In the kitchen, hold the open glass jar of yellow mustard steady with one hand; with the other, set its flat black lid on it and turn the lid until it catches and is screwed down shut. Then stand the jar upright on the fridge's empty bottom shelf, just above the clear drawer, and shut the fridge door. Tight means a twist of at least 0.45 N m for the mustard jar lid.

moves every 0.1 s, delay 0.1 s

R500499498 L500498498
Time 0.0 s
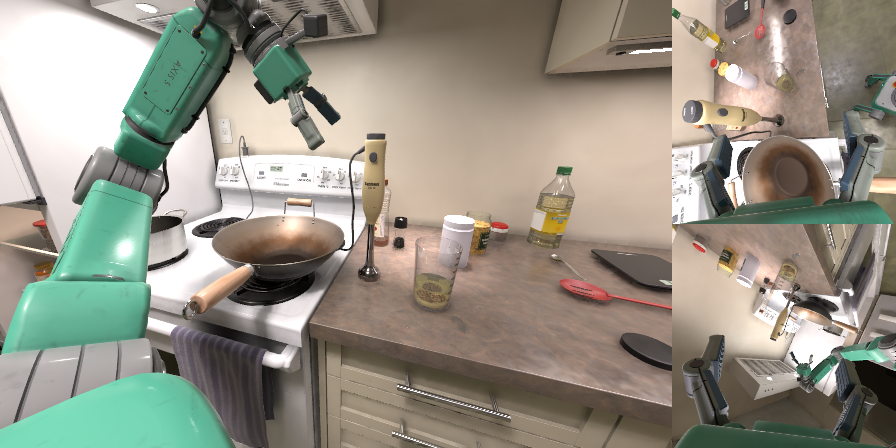C520 R589511269461534586414520453116e610500137 L493498358561578512481529406116e404519352 E551519

B501498501
B505494505
B510487511
B516480517
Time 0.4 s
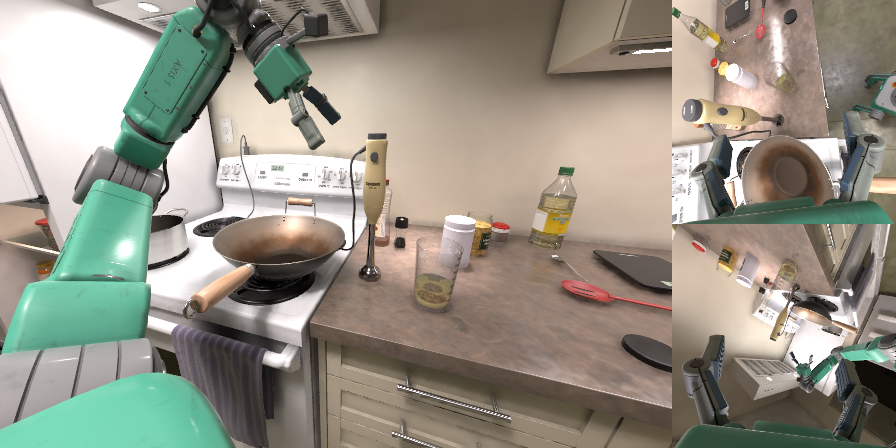C520 R589511268461534586414520453116e611501136 L494498358561578512481529406116e406518352 E551519

B521472522
B527466526
B531461531
B535458535
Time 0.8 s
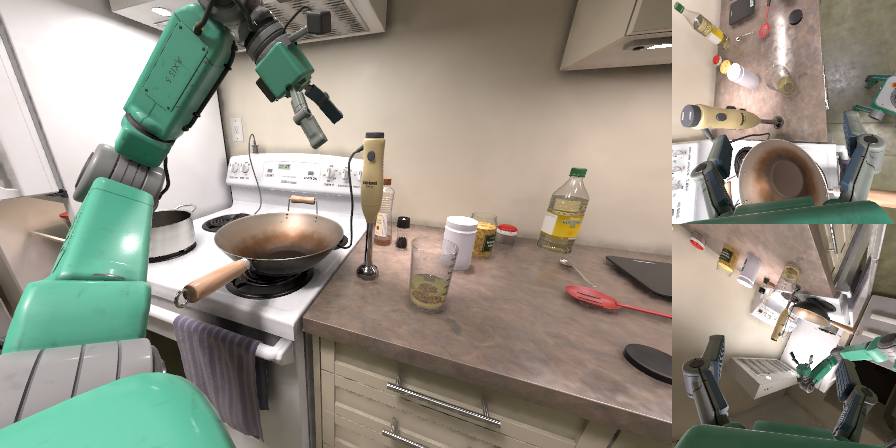C520 R590511267461534586414520453116e608501135 L494498357561578512481529406116e405518353 E551519

B539454539
B542450542
B545447545
L500499499 B547444547
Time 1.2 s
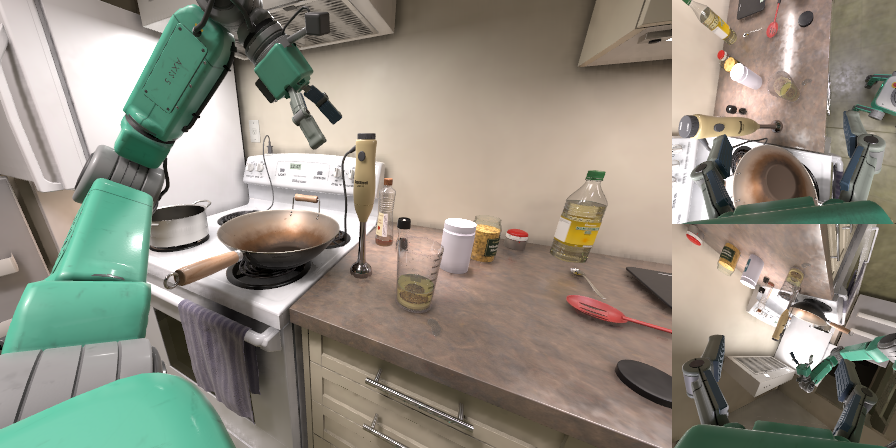C520 R590511268461534586414520453116e606501135 L494498357561578512481529406116e404518354 E551519

B548443548
B548442549
B548442549
B547443547
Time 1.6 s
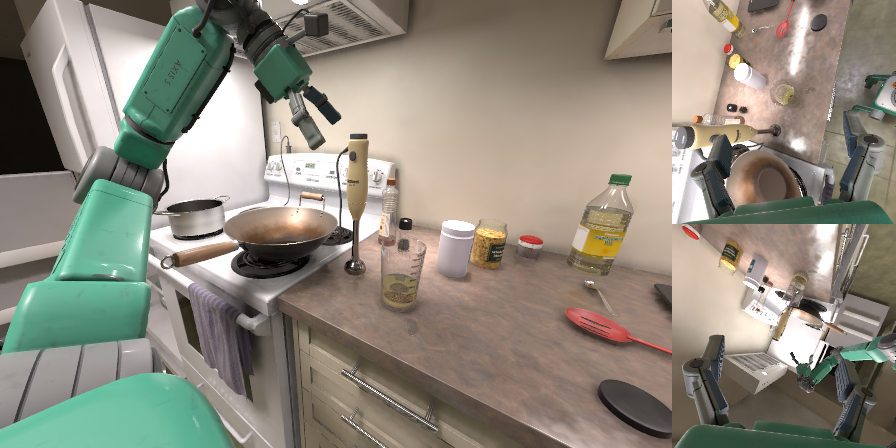C520 R589511268461534586414520453116e610501137 L493498358561578512481529406116e404519352 E551519

B546445546
B544447544
B541451541
R498498500 B538454538
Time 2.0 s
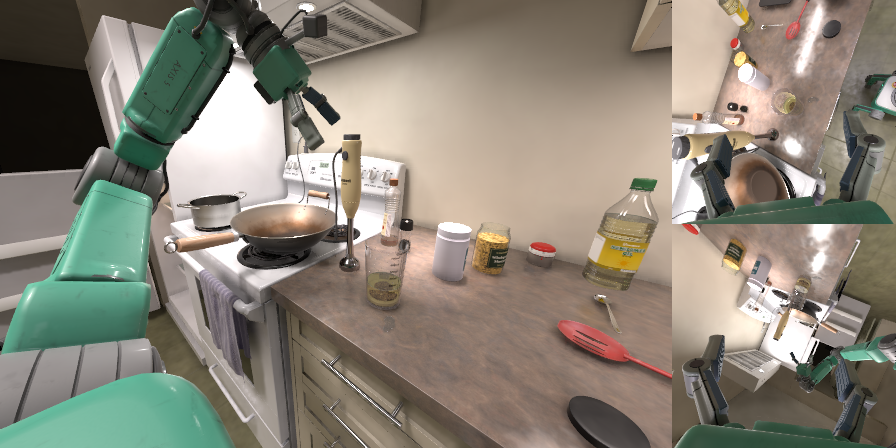C520 R589511269461534586414520453116e605500137 L493498358561578512481529406116e402519355 E551519

B534459534
B529464530
B524470525
B519476520
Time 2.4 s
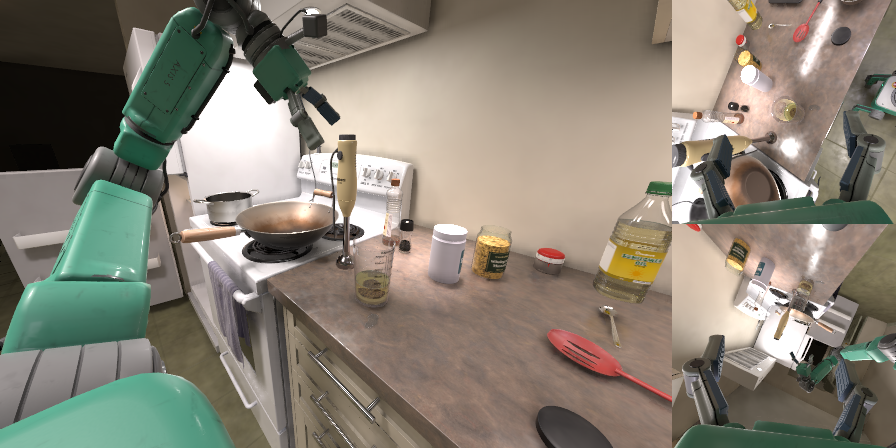C520 R589512269461534586414520453116e609500138 L493498358561579512481529406116e403519353 E551519

B514482515
B509489509
hold
hold
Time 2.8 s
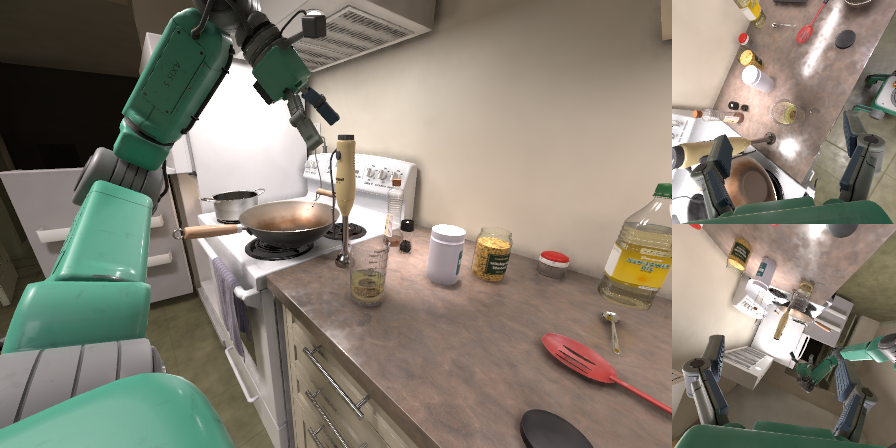C519 R589511269461534586414520453116e609500139 L493498358561579512481529406116e403519353 E551519

hold
hold
hold
hold
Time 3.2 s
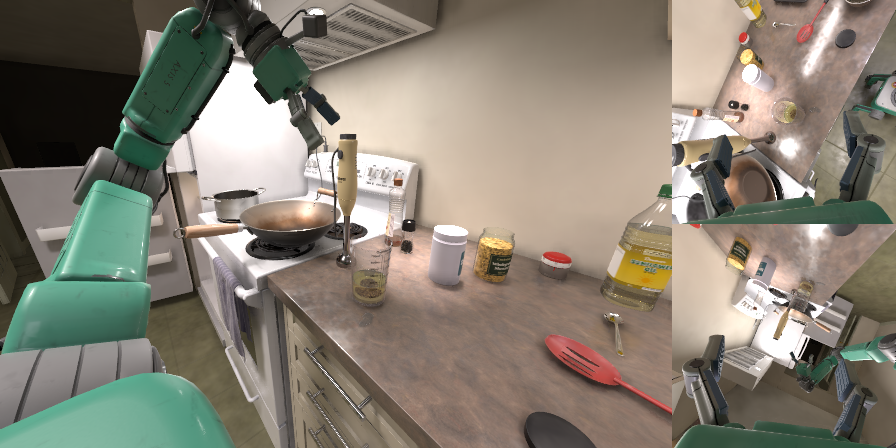C520 R589511269461534586414520453116e610500138 L493498358561578512481529406116e404519352 E551519

hold
hold
hold
hold
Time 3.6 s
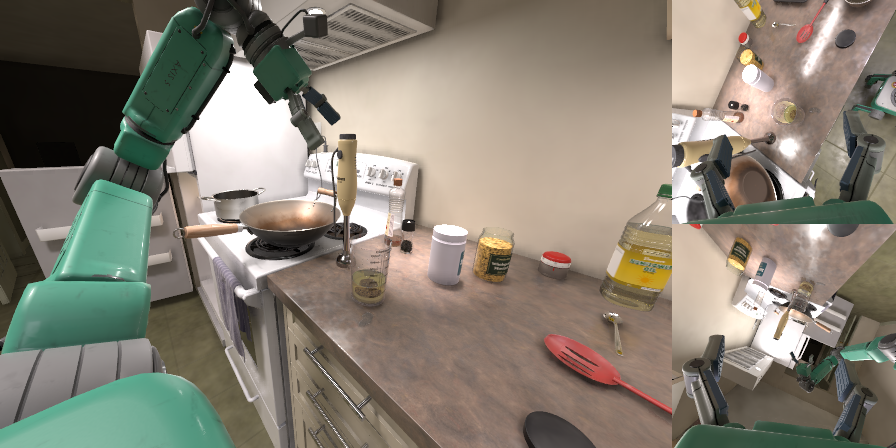C520 R589511269461534586414520453116e610500138 L493498358561578512481529406116e404519352 E551519

E497501
E479510
E449524
E416540
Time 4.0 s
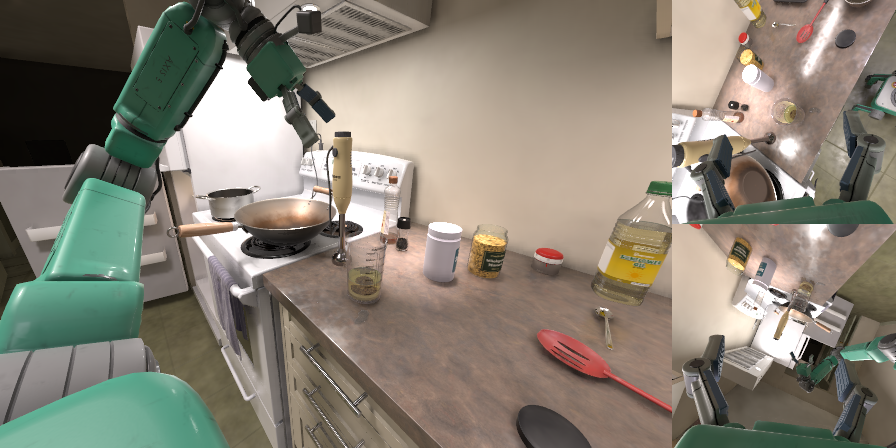C521 R587511272458534584416520450116e613500142 L488498358560578514484529406116e400518349 E549520

E393551
E390552
E408543
E442528
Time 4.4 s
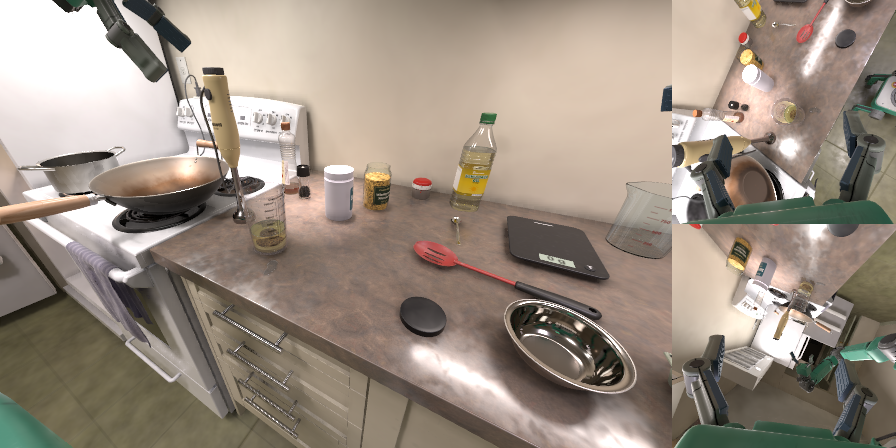C532 R561506306428534560443520420116e636495197 L435493345550578537523529407116e358513301 E526531

hold
hold
hold
hold
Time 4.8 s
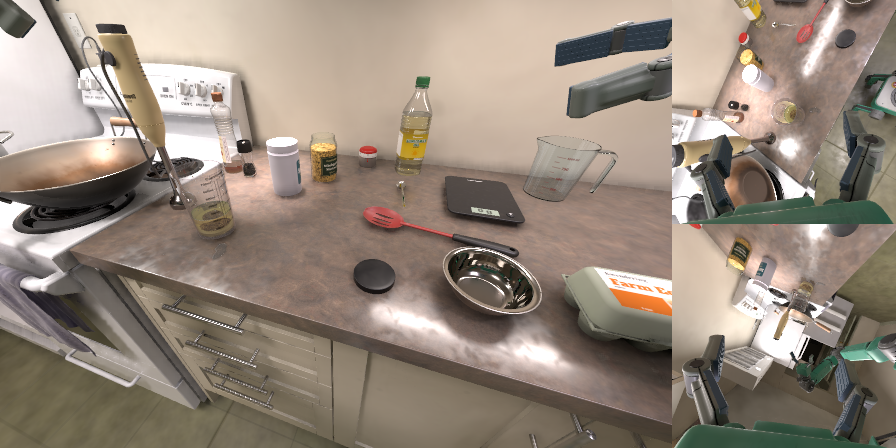C536 R548504315420534549455520413116e639493218 L419491335544578544537529412116e348512281 E517536

hold
hold
R500500498504498496491 L506501502501498500494
R499503498509495491485 L513504507502495500489e504500508
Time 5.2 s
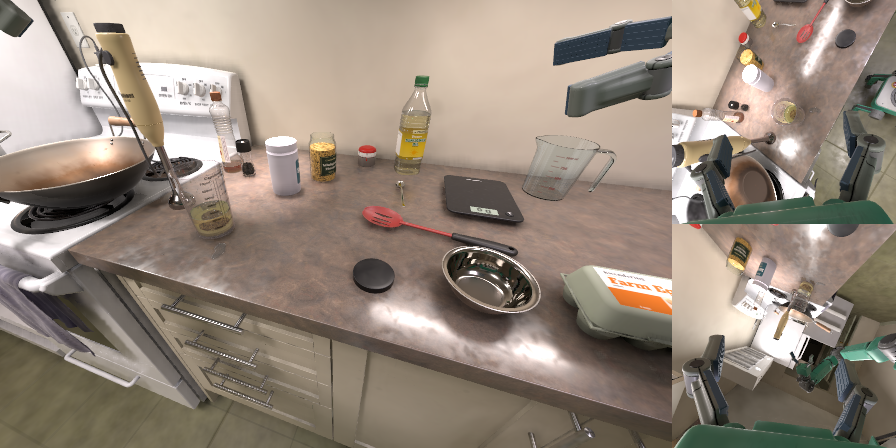C536 R548504315420535549456522413116e639493218 L419491336544578545538529412116e348511281 E517536

R497506499517490484500 L524509514503491499500
R495509499524486477500 L534514520504487498500
R493512499530481471500 L543518526505483497500
R492514498533477467500e495500517 L548520530507481497500
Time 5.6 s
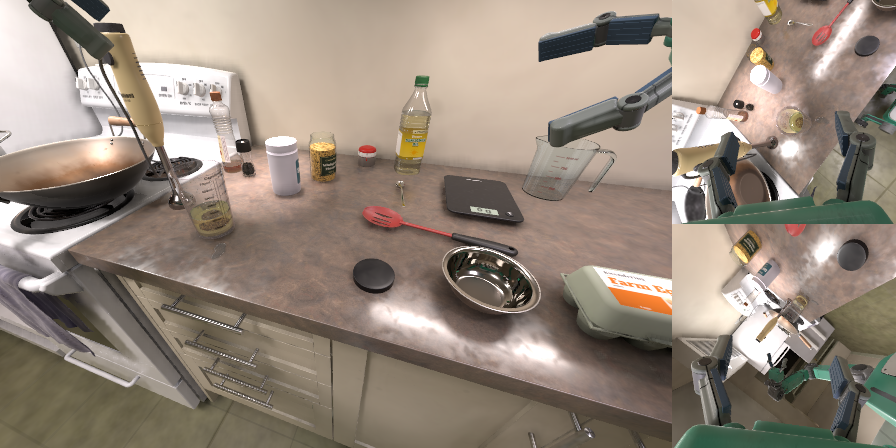C536 R546507315422542547479552417101e638493220 L429496342538576553550532419105e350510284 E517536

R492514498534473466500e495502519 L551522532508481496500
R492514499534471465500e493501520 L552522533508481495500
R492514499533469466500 L551522532509481494500
R491514498533467467500 L551521531510481494500
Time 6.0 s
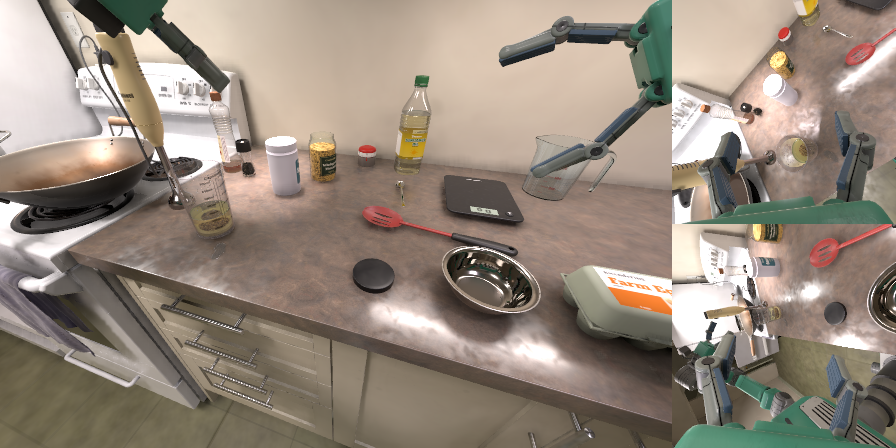C536 R542514315430557542538580455101e636493227 L449505356525568569571535439105e360501292 E517536

R492514498531465469500 L551522531510481493500e549479532
R492514498529464469500 L551522532511482493500
R492515499528462470500 L551522533511483493500
R491514498527460470500e489504524 L551521532512483492500
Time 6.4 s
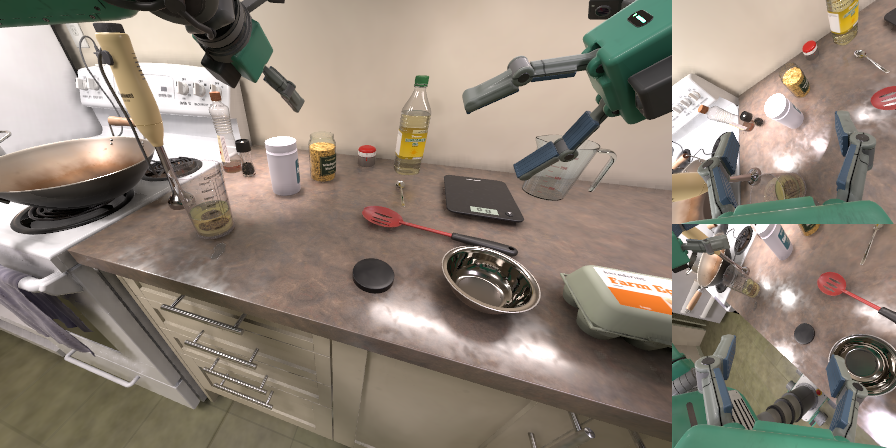C536 R539520315439571536579559518101e632493235 L470515369510556582587535465105e379492304 E517536

R492514498525458472500e489507525 L551521531512483492500
R492514498523457473500e487506525 L550522532513484492500
R491515499522455473500e486505525 L545524532514485492500
R491514498521454474500e484505525 L536527531514485491500
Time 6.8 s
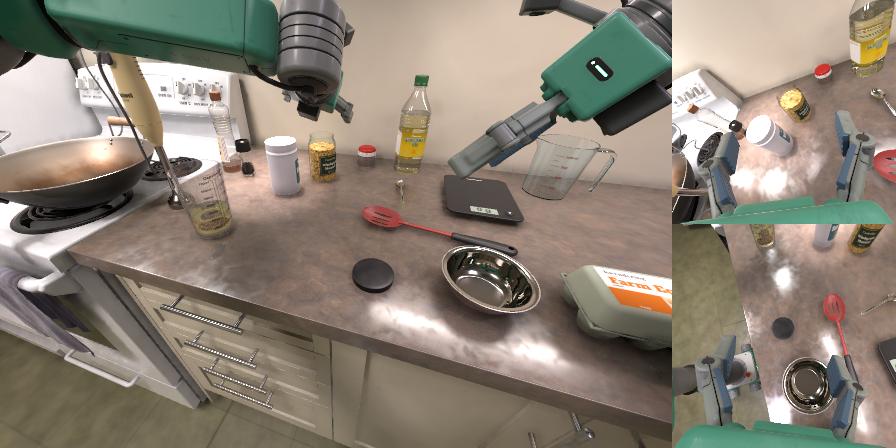C536 R535527315450582529564512576101e627495244 L490525383496542591595528491105e406490315 E517536

R490514498519453475500e484506525 L523531530514486491500
R490514498517452477500e483506524 L510536529514487492500
R490513499515450478500e481506524 L499540529515488492500
R490514499513449478500e480508524 L491543528514489492500
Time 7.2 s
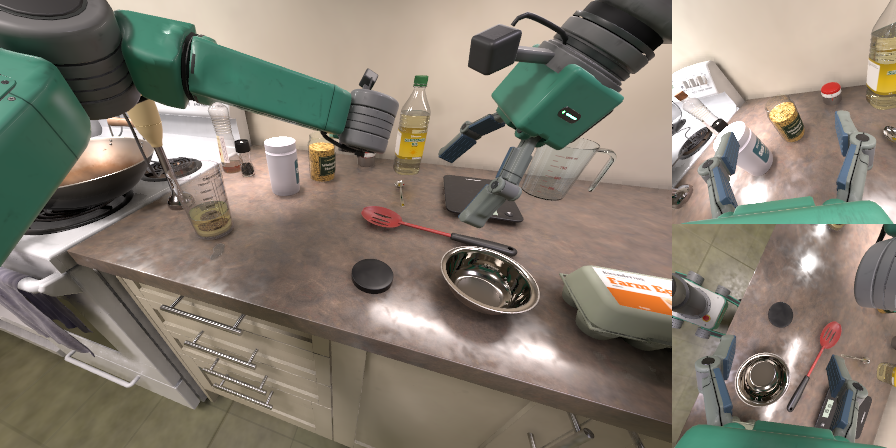C536 R531533314463590522500477597101e621497254 L499539395482525595598516514105e428499323 E517536

R490514499511449479500e480509524 L489539525513490492500
R490514498509448481500e479509524 L490533521511492493500
R490513499507447482500e478509523 L493524514509494496500
R491514499505446484500e477510522 L495515508506496498500
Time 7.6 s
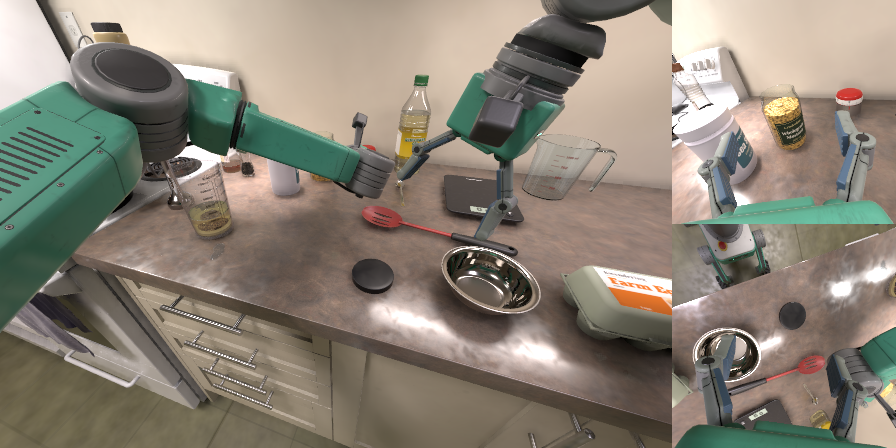C536 R528539314477596513430474566101e613500262 L496555405471512595596503529105e436513328 E517536

R490514498504446485500e477512521 L497506503
R491514498502446486500e477512520 L498500500501500499500
R492517498500450488500e478513519
R493519499499456490500e481514517 L500497499
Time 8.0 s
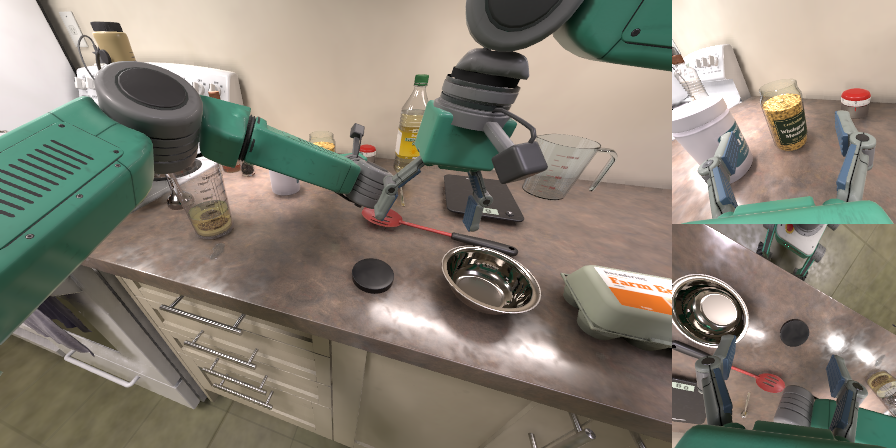C536 R524546314493600503401493489101e602504273 L495558407469509595595500531105e438518329 E517536

R495522498498467493500e487515513
R497521499499478495500e492514510
R499518499499489498500
R500513499500496499500
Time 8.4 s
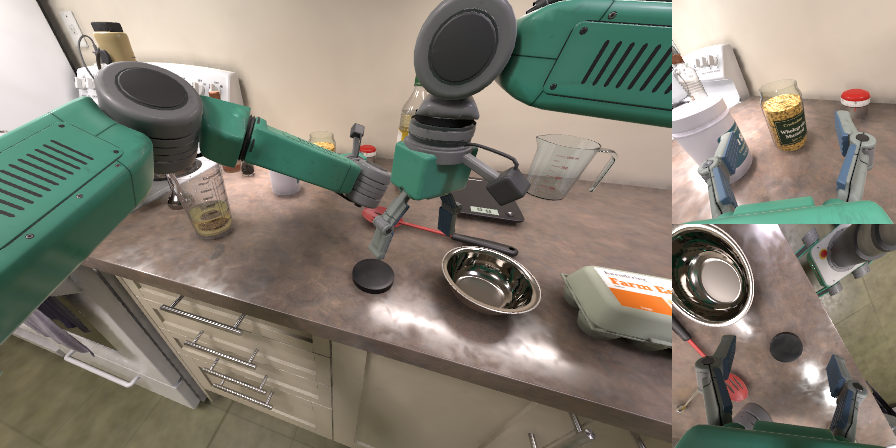C536 R522555314500600500410500456101e598509276 L495558407469509595595500531105e439518329 E517536

R500507498
R500501498
hold
hold
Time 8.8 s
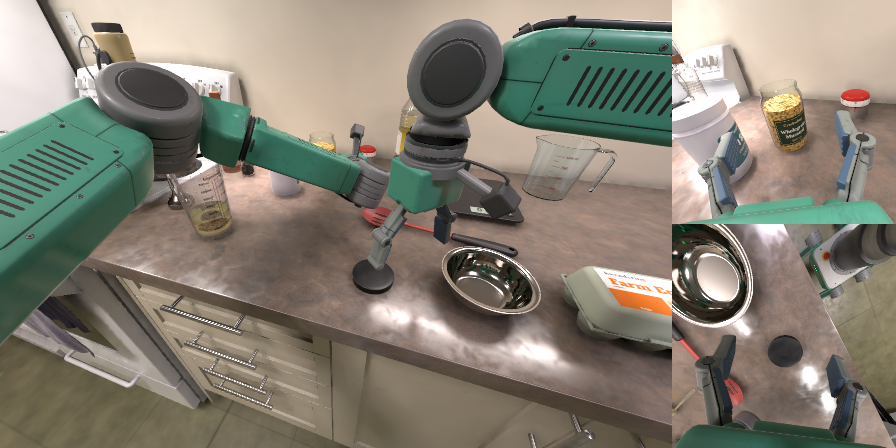C536 R522558314500600500411500455101e598511277 L495558407469509595595500531105e439518329 E517536

hold
hold
L500497498
R501497498
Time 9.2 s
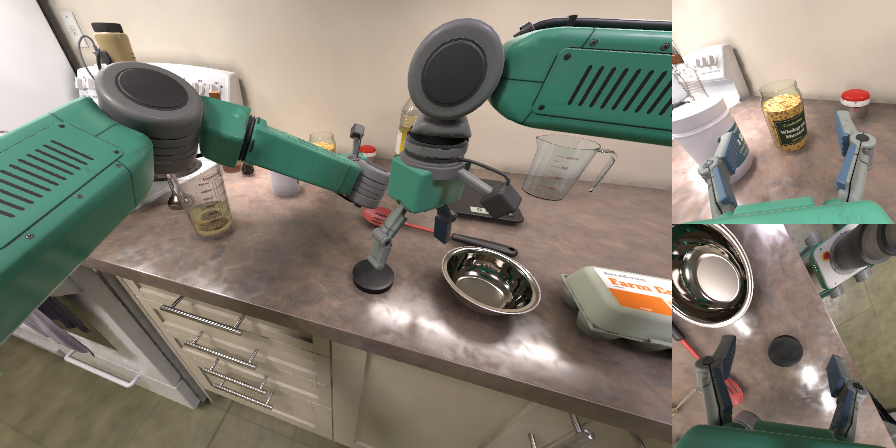C536 R522558314500600500411500455101e598510277 L495558407469509595595500531105e439518329 E517536

L500497498
hold
hold
hold
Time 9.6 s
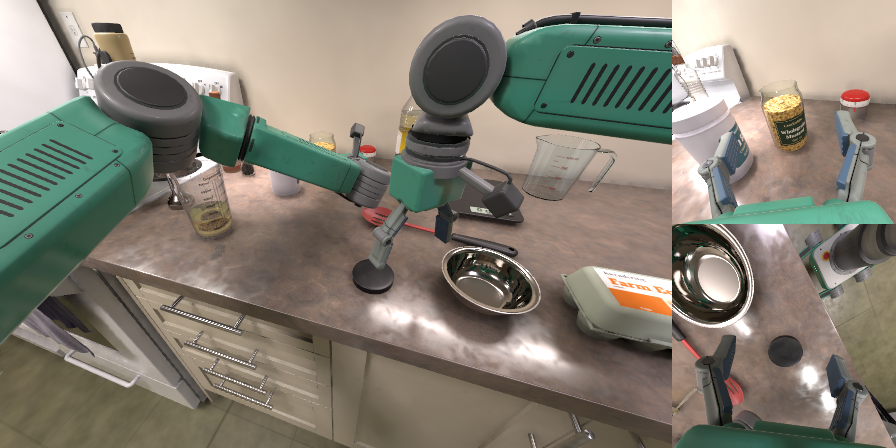C536 R523557314500600500411500455101e598510277 L495558406469509595595500531105e438517329 E517536

L499499502
R499499499 L497501506
R497502502 L495505512
R494506506 L493508517
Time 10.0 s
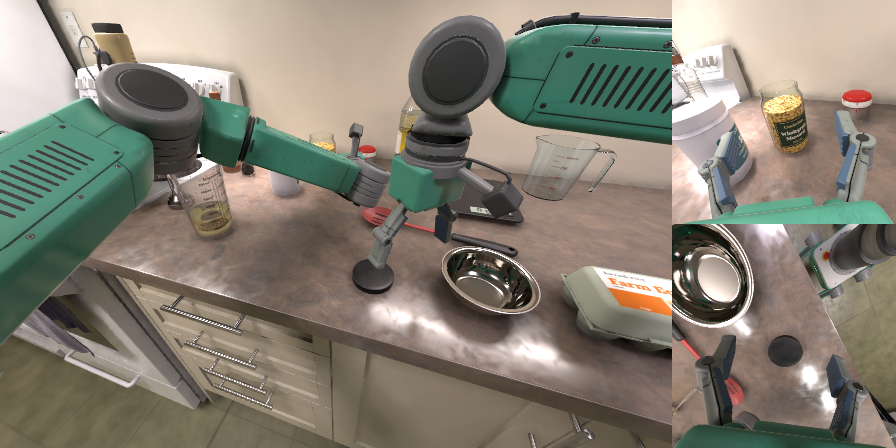C536 R522557314500600500411500455101e598510277 L494558408469509595595500531105e438518329 E517536

R490511510 L491510522
R487514514 L490511524
R485518515 L490511524500500500500
R485521515e483517511 L491511523
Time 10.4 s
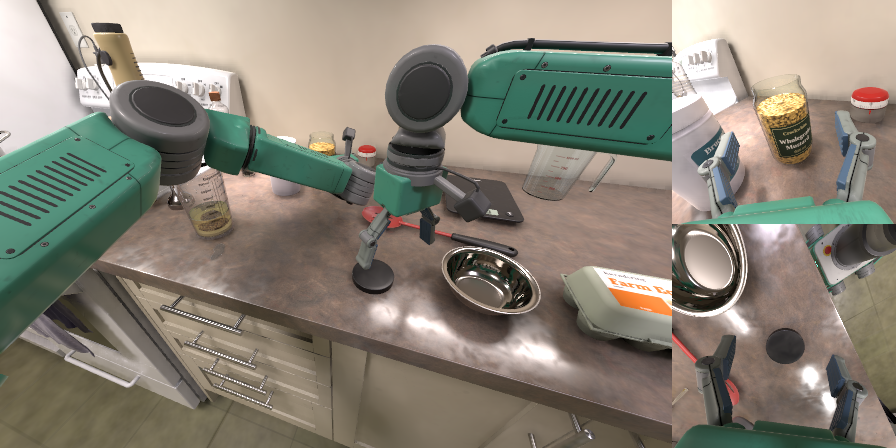C536 R518563319500600500411500455101e594512279 L490563418469509595595500531105e438522330 E517536

R488524513e486519510 L492510522
R492526510e491520508 L493510520
R495525506 L494507517
R497524502 L495506514
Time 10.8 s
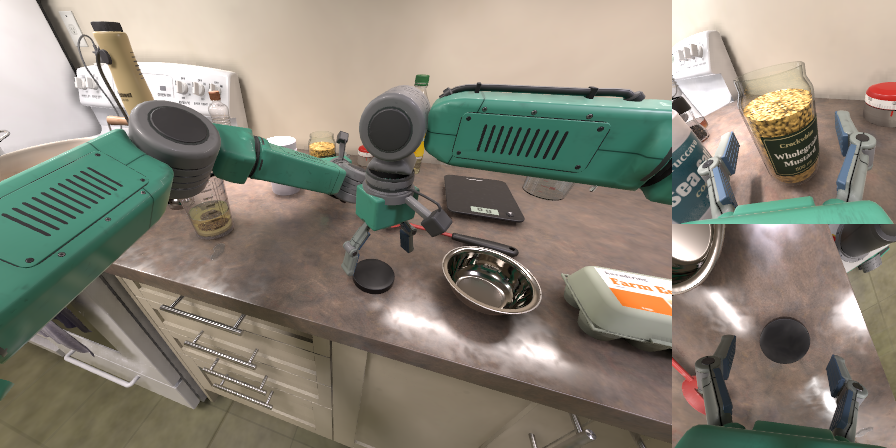C536 R514573324500600499411500455101e588518283 L487568427469509595595500531105e440528330 E517536

R499520500 L496503511
R500515499 L497502508
R501508499 L498500505
R500504499 L499499502
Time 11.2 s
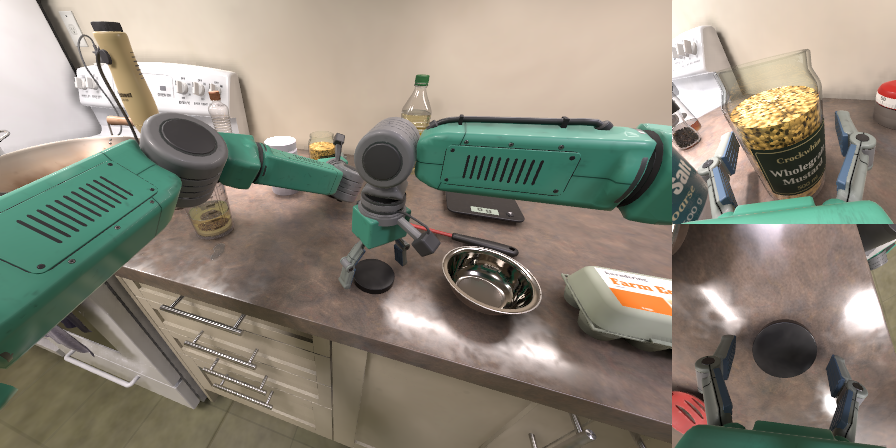C536 R513581325500600500411500455101e587522284 L486570432469509595595500531105e441532331 E517536

L500498500
hold
R501498498
R501498498500500501460 L501498498500500500460
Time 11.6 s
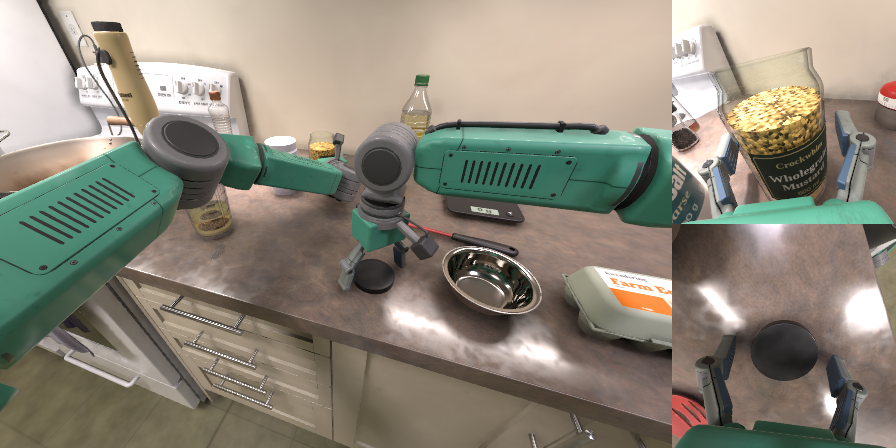C536 R513582325500600500411500455101e587523284 L485570433469509595595500531105e442533331 E517536

R501498499500500501460 L500498498500500500460
R501498499500500500460 L500498498500500500460
R501499499501500500460 L500498498500500500460
R500499498501500500460 L501498498500500500460
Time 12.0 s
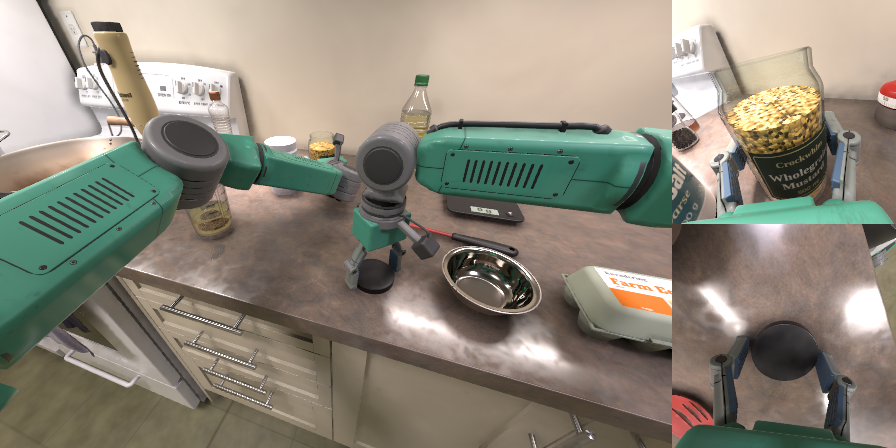C536 R513582325500600500411500455072e587523284 L485570433469509595595500531081e442532331 E517536

R501499498500500500490 L501498498500500500490
R500499498500500500490 L501498498500500500490
R501499499500500500490 L501498498500500500490
hold
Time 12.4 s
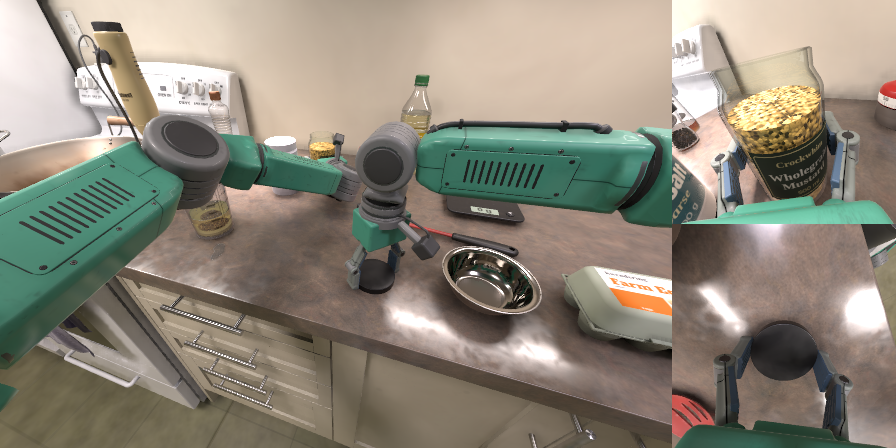C536 R513582325500600500411500455072e588523284 L485570433469509595595500531081e442533331 E517536

hold
hold
hold
hold
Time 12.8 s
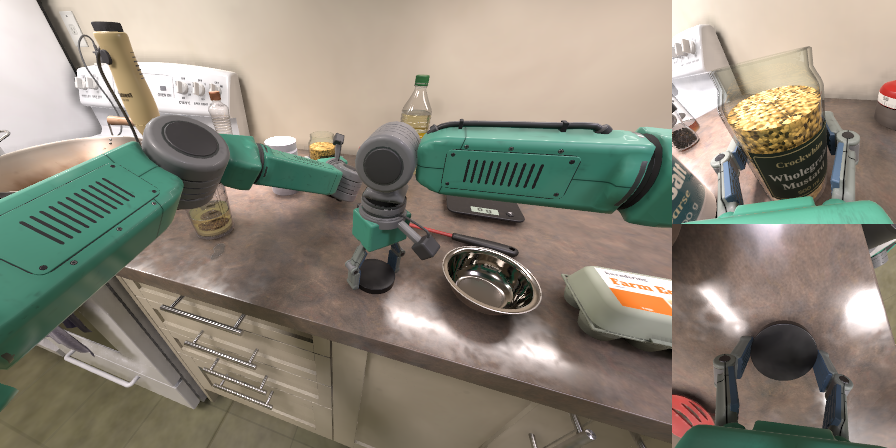C536 R513582325500600500411500455072e588523284 L485570433469509595595500531081e442533331 E517536

hold
hold
hold
R502494498 L501495498
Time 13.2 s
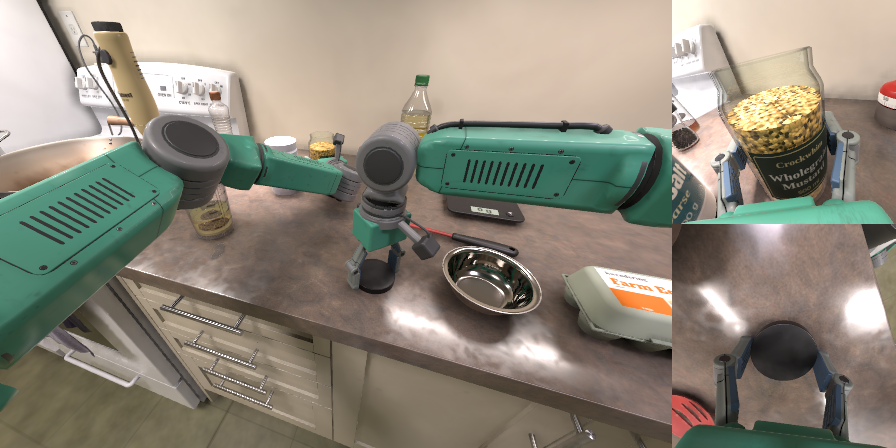C536 R513582325500600500411500455072e588523284 L485570433469509595595500531081e442533331 E517536

R504487498e502498499 L501493497
R507475497e504492497 L502487494
R511466495e507487495 L503481490501501501500
R518458492e513482491 L505476483501503501500
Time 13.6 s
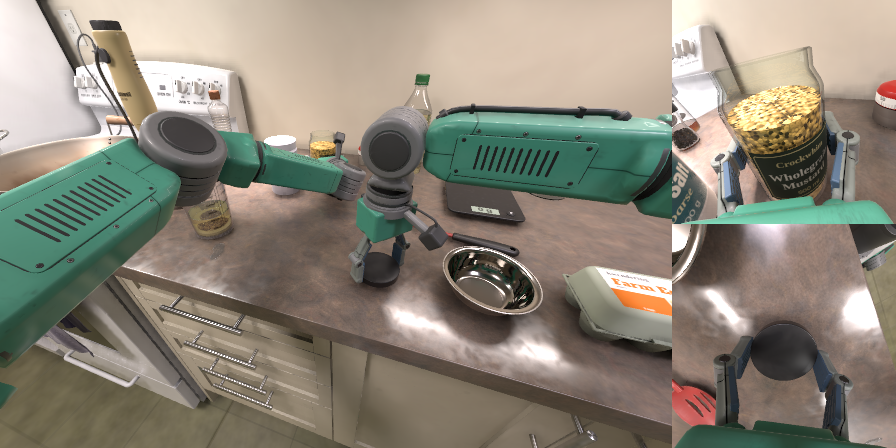C536 R515576324500600500411500455072e589521283 L486569431469509595595500531081e441531330 E517536

R525455490e519481488 L507475477500506500500
R533457488e525483485 L510476470500508500500
R539459488e528485483 L512476464500510500500
R540462487e528488482 L515481458500512500500
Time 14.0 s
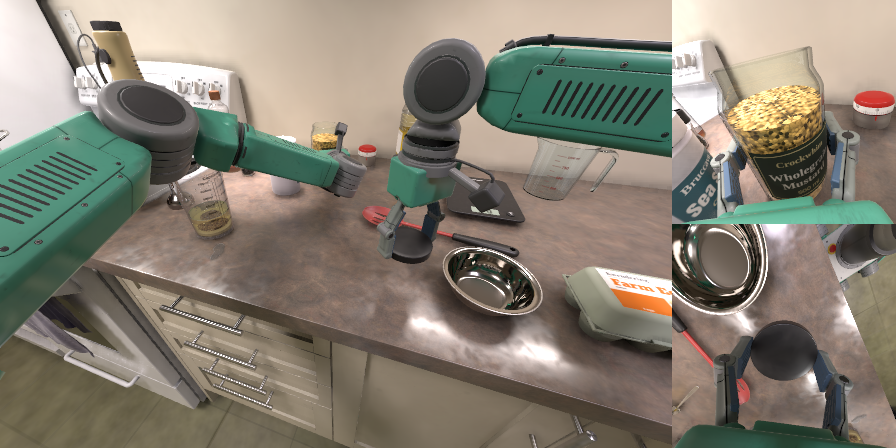C536 R526559321499600501411500455072e597513278 L489561422478509597598501522081e435522330 E517536

R538465488 L515483456500513500500
R531469490500499499500 L516489452500514500500
R524474493 L516492450500515499500
R515480495 L517495448500515499500
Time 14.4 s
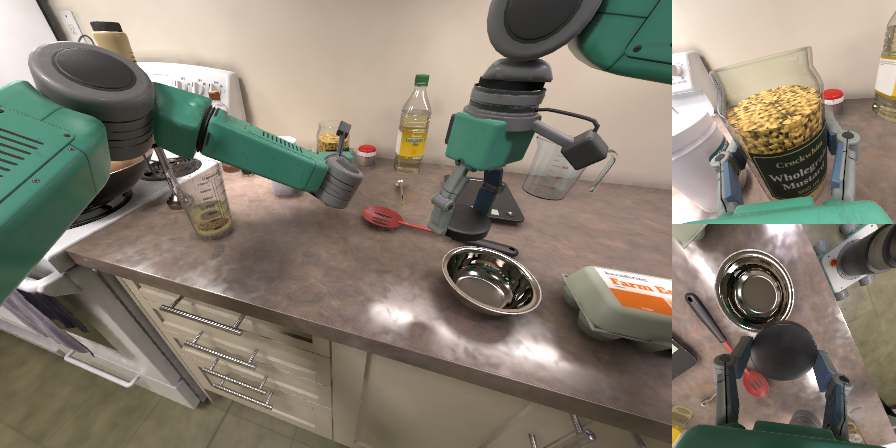C536 R540546317500600501411500454072e608507270 L495557404497510599600501503081e425513328 E517536

R510484497 L517496448500515500500
R506486499 L517496447501516500500
R504487499e499500501 L517498447501515500500
R500489501 L517500448500514500500
